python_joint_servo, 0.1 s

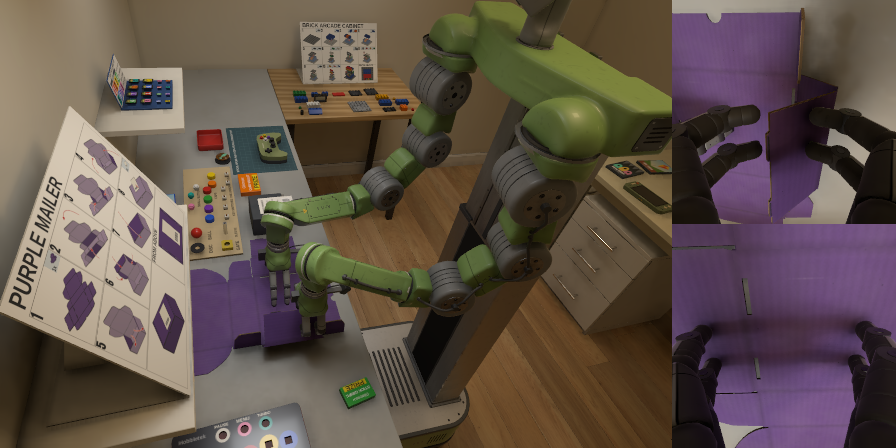R joints -13 -4 36 64 141 116 65, 484 -102 794, 1 0 -100, 0 100 0, 126, tips 19 -74 146, 18 74 146, -18 74 147, -18 -74 147. L joints -11 -15 41 84 137 138 52, 434 86 871, 0 -16 -99, 0 99 -16, 40, tips 18 28 131, 18 -27 130, -18 -27 130, -18 28 130. Torso joints 762. Base. Camera 607 677 1767, -25 -69 -68, -96 24 11
right.servo_j([-0.234, -0.073, 0.620, 1.109, 2.467, 2.021, 1.133])
right.gripper.move(0.126)
right.move_thumb(0.019, -0.074, 0.146)
right.move_index(0.018, 0.074, 0.146)
right.move_middle(-0.018, 0.074, 0.147)
right.move_ring(-0.018, -0.074, 0.147)
left.servo_j([-0.198, -0.257, 0.708, 1.465, 2.390, 2.409, 0.902])
left.gripper.move(0.040)
left.move_thumb(0.018, 0.028, 0.131)
left.move_index(0.018, -0.027, 0.130)
left.move_middle(-0.018, -0.027, 0.130)
left.move_ring(-0.018, 0.028, 0.130)
torso.move(0.762)
base.move(0.000, 0.000, 0.000)

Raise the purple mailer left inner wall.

right.servo_j([-0.236, -0.064, 0.598, 1.093, 2.478, 1.995, 1.146])
right.gripper.move(0.117)
right.move_thumb(0.018, -0.069, 0.148)
right.move_index(0.018, 0.069, 0.148)
right.move_middle(-0.018, 0.073, 0.148)
right.move_ring(-0.018, -0.071, 0.148)
left.servo_j([-0.124, -0.302, 0.819, 1.450, 2.305, 2.535, 0.746])
left.gripper.move(0.039)
left.move_thumb(0.019, 0.027, 0.131)
left.move_index(0.018, -0.028, 0.130)
left.move_middle(-0.018, -0.028, 0.130)
